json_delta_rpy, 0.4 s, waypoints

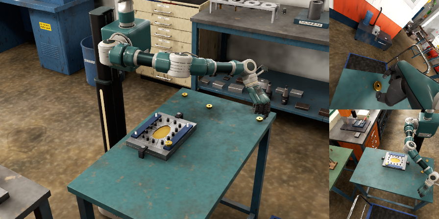R 721 46 41, 0 0 -100, 87 -49 0, 25, tips 15 19 125, 16 74 125, 6 44 74, -10 40 66, -21 39 59. Base. Camera 1051 -1426 993, -42 74 -53, 88 48 -3

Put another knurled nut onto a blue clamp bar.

{"arm": {"position": {"x": -0.1, "y": -0.1, "z": -3.9}, "rotation": {"roll": 0.3, "pitch": -0.1, "yaw": -0.2}, "grip": 0.24, "thumb": {"thumb_x": 0.1, "thumb_y": 3.0, "thumb_z": 0.0}, "index": {"index_x": 0.0, "index_y": -2.5, "index_z": 0.0}, "middle": {"middle_x": -0.2, "middle_y": -0.1, "middle_z": -0.4}, "ring": {"ring_x": -0.1, "ring_y": -0.2, "ring_z": -0.5}, "little": {"little_x": 0.3, "little_y": 0.0, "little_z": 0.2}}, "base": {"forward": -0.4, "left": -0.4, "turn_left": 0.0}}
